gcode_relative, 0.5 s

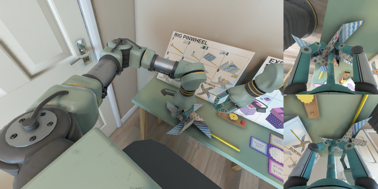R 579 1 101, -5 36 -93, -90 40 20, 0, tips 0 -6 147, 7 5 146, -6 5 148. L 466 134 55, 0 -1 -100, 62 78 0, 28, tips 0 22 146, 19 -11 147, -19 -11 147. Base. Camera 87 51 578, 51 43 -75, 64 -77 0

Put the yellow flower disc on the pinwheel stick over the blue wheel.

T1 G91 G1 X37.2 Y-50.6 Z-9.9 A-11.7 B-0.9 C-10.0 S0.0
T2 G91 G1 X-20.0 Y-23.5 Z-0.1 A0.1 B-0.1 C37.5 S27.8
